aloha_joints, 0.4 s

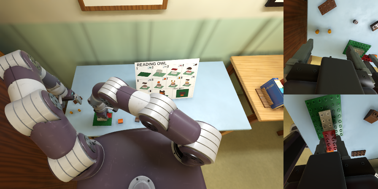R joints -54 70 16 64 -1 30 -30, 339 195 74, 0 -1 -100, 100 -9 0, 31. L joints 30 46 28 84 0 21 -31, 417 397 143, 1 0 -100, 0 -100 0, 94. Torso joints 786. Base. Camera 7 -3 923, 48 -5 -88, -10 -99 0
[0.527, 0.810, 0.493, 1.461, 0.006, 0.371, -0.532, 1.00, -0.945, 1.229, 0.283, 1.112, -0.009, 0.523, -0.525, 0.33, 0.786, 0.000, 0.000, 0.000]

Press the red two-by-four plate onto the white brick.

[0.526, 0.810, 0.493, 1.461, 0.006, 0.371, -0.532, 1.00, -0.989, 1.432, 0.171, 0.876, 0.002, 0.655, -0.495, 0.00, 0.786, 0.000, 0.000, 0.000]
